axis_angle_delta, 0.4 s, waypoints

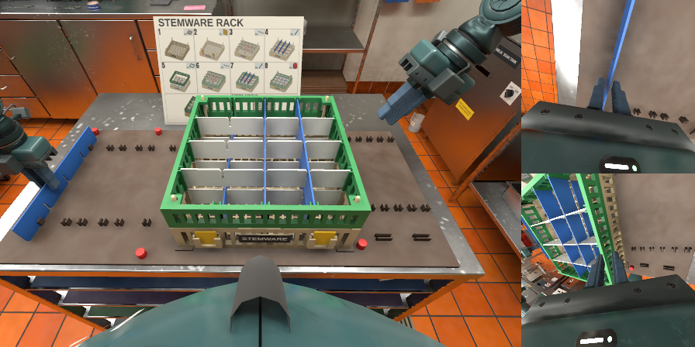R 519 -245 214, 1 50 -86, -1 -86 -50, 15. L 483 484 54, 0 -1 -100, 0 -100 1, 15. Base. Head 0 48. Camera 108 0 504, 67 0 -74, 0 -100 0

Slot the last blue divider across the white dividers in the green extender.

right position: 0.0 0.0 0.0
left position: 0.0 0.0 0.0; rotation: 0.02 -0.09 -1.00 0.5; gripper: 0.0
base: 0.0 0.0 0.0
head: 0.1 -0.1
